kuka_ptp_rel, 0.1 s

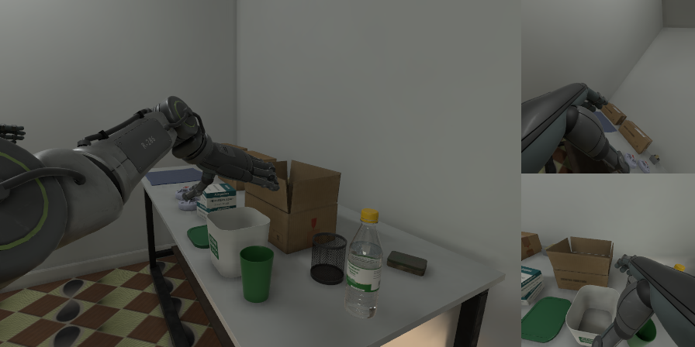R joints -7 33 114 2 -60 78, 551 -488 212, 47 21 -86, 59 -80 13, 114, tips 18 -40 128, 25 152 128, 5 152 129, -15 153 124, -36 147 101. L joints 3 28 86 127 -22 -28, 663 363 291, 55 -82 -17, -82 -50 -29, 114, tips 18 13 147, 25 -124 148, 5 -124 149, -15 -125 145, -33 -123 122. Torso joints 908. Camera -63 -742 407, 94 27 -22, 28 -96 2

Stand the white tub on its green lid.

R: PTP_REL {A1 1.20, A2 -0.23, A3 -1.66, A4 2.02, A5 -0.55, A6 -2.71}
